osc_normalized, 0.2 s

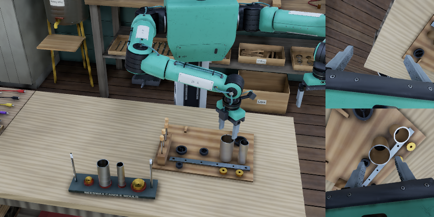R 621 37 931, -1 -1 -100, 86 51 -1, 63. L 622 357 1047, 0 0 -100, 0 -100 0, 110. Camera 1808 -307 1923, -81 6 -59, 8 100 -1

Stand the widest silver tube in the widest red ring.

[-0.004, 0.020, -0.038, 0.006, 0.002, -0.012, -0.15, 0.000, 0.000, 0.000, 0.000, 0.000, 0.000, -1.00]
